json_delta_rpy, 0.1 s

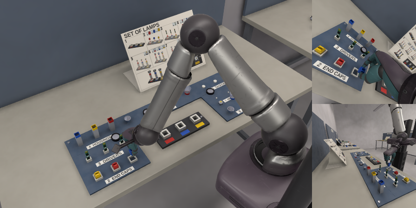R 487 224 59, 0 0 -100, 99 -17 0, 7, tips 15 32 125, 15 63 126, 6 44 66, -10 40 58, -21 40 53. Camera -89 574 962, 55 -46 -70, -67 -75 -3

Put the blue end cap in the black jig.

{"arm": {"position": {"x": -1.5, "y": -23.7, "z": 4.6}, "grip": 0.00, "little": {"little_x": -0.4, "little_y": 0.9, "little_z": -1.1}}}
